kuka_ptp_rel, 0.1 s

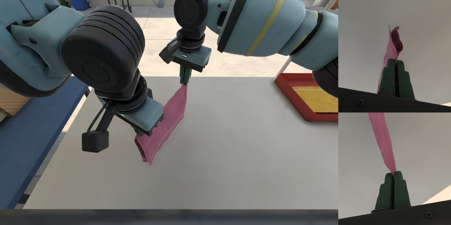R joints 126 16 -87 81 92 -94 -83, 563 -52 254, 12 0 -99, 52 85 7, 2. L joints 139 27 -93 125 103 -86 65, 368 70 253, 13 1 -99, 53 85 7, 2. Torso joints 411. Base. Head 0 50. Camera 189 0 532, 64 0 -77, 0 -100 0

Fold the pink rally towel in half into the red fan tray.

R: PTP_REL {A1 0.28, A2 1.82, A3 0.19, A4 1.75, A5 -0.44, A6 -0.17, A7 3.13}
R: GRIP(0.0)
L: PTP_REL {A1 -0.01, A2 -0.32, A3 0.30, A4 -0.96, A5 -0.77, A6 -0.43, A7 -3.81}
L: GRIP(0.7)
